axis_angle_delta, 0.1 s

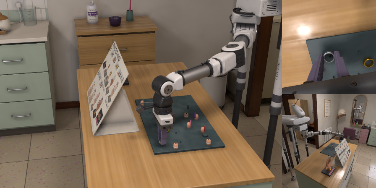R 819 376 37, 0 0 -100, -9 -100 0, 24. Base. Camera 1308 1527 825, -30 -85 -43, -94 33 0

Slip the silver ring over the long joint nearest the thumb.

position: -1.5 -2.7 2.1; rotation: 0.00 0.00 -1.00 4.0; gripper: 0.0
base: 0.0 0.0 0.0
